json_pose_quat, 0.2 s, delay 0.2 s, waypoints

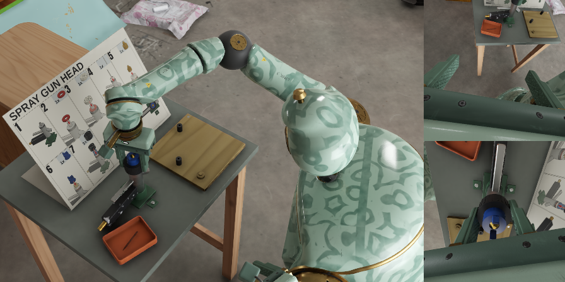R 603 -64 135, 0 0 -100, 100 0 0, 47. L 276 272 317, 61 -45 -65, -59 -80 -1, 110. Base. Camera 213 651 1125, 17 -64 -75, -96 -27 1
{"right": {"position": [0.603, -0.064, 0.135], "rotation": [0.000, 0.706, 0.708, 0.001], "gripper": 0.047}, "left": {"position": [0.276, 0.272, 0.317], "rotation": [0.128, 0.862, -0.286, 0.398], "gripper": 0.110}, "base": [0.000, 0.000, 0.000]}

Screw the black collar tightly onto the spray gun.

{"right": {"rotation": [0.000, 0.944, 0.331, 0.000], "gripper": 0.034}, "left": {"position": [0.276, 0.272, 0.316]}}
